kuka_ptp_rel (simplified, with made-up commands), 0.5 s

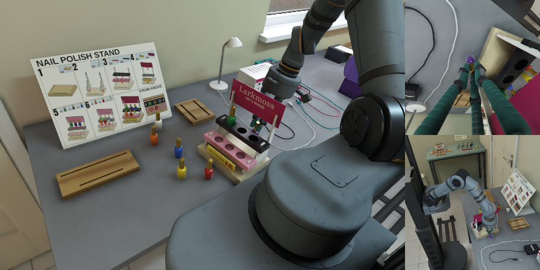R joints 90 -57 45 102 11 43 -131, 409 -306 83, 9 21 -97, -93 37 -1, 15. Torso joints 791. Base. Camera -16 258 582, 61 -47 -64, -56 -82 8

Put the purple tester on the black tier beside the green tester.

PTP_REL {A1 -3.05, A2 3.75, A3 -14.62, A4 -3.16, A5 -11.56, A6 20.31, A7 1.17}
GRIP(8.2)
